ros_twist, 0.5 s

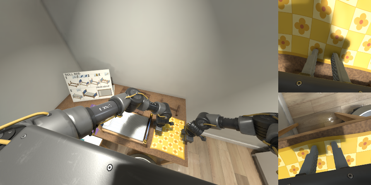R 408 -272 19, 0 0 -100, -100 4 0, 30. L 419 -62 18, 0 1 -100, -100 4 0, 30. Base. Camera 124 19 817, 62 17 -77, 26 -97 0

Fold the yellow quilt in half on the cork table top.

right_twist: {linear: {x: 0.000, y: 0.001, z: -0.009}, angular: {x: 0.00, y: 0.00, z: 0.00}}
right_gripper: {position: 0.030}
left_twist: {linear: {x: 0.000, y: -0.001, z: -0.008}, angular: {x: 0.00, y: 0.00, z: 0.00}}
left_gripper: {position: 0.030}
cmd_vel: {linear: {x: 0.000, y: 0.000}, angular: {z: 0.000}}
